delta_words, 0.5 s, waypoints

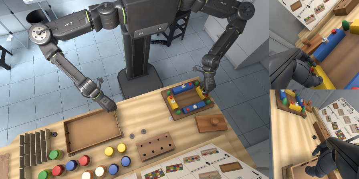R -140 770 267, 0 100 -1, 85 0 -53, 19, tips 13 17 104, 13 62 106, 5 36 62, -8 34 56, -18 33 50. L 416 806 384, 0 100 -1, -20 1 98, 17, tips 12 -18 104, 13 -59 105, 5 -36 62, -9 -33 56, -18 -33 50. Base. Camera 845, -1 90 44, 100 1 0

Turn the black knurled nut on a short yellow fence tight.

R down 1 near 1 tipaway 0 close 1t500500500i500500500m500500500r500500499l500500500 L right 41 up 1 near 8 tipaway 0 open 1t500500500i499499500m500500499r500500500l500500499 B500500500
